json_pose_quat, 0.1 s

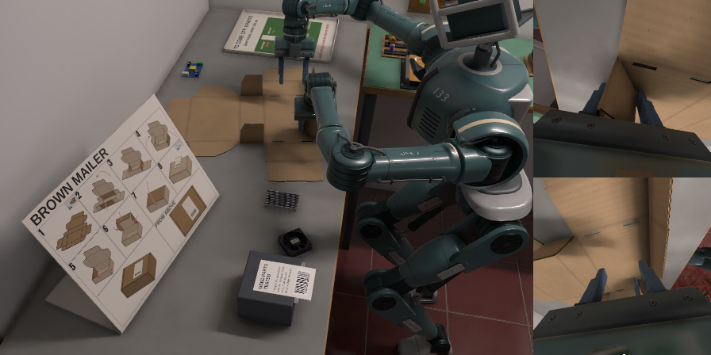R 460 -214 89, 0 27 -96, -100 -4 -1, 56. L 404 -86 18, 1 -39 -92, 100 5 -1, 51. Base. Camera 507 1119 946, 1 -73 -69, -100 -3 1
{"right": {"position": [0.460, -0.214, 0.089], "rotation": [0.100, -0.714, 0.686, 0.096], "gripper": 0.056}, "left": {"position": [0.404, -0.086, 0.018], "rotation": [0.141, 0.673, 0.712, -0.143], "gripper": 0.051}, "base": [0.000, 0.000, 0.000]}

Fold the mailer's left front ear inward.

{"right": {"position": [0.430, -0.261, 0.104], "rotation": [0.075, -0.717, 0.689, 0.071]}, "left": {"position": [0.407, -0.086, 0.003], "rotation": [0.133, 0.673, 0.713, -0.145], "gripper": 0.052}}
